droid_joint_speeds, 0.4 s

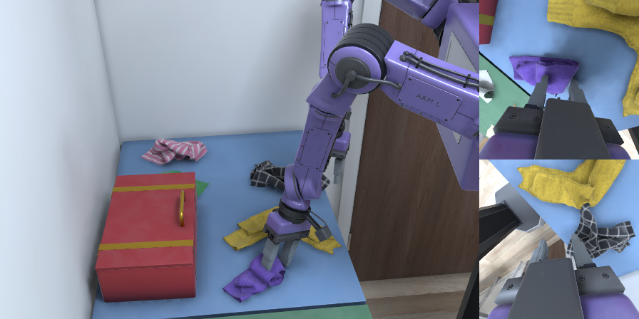R joints 121 18 36 125 -73 -46 28, 354 -106 119, 0 -1 -100, 96 -28 0, 48. L joints 113 -17 16 100 -75 -28 57, 462 112 29, 24 20 -95, -74 -60 -31, 43. Torso joints 825. Base. Camera 435 950 890, 10 -82 -57, -99 -11 -2

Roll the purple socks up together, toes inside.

[0.00, 0.00, 0.00, 0.00, -0.01, 0.00, 0.00, 0.49, -0.07, 0.05, 0.02, -0.04, -0.08, -0.06, 0.05, 0.54, 0.002, 0.000, 0.000, 0.000]
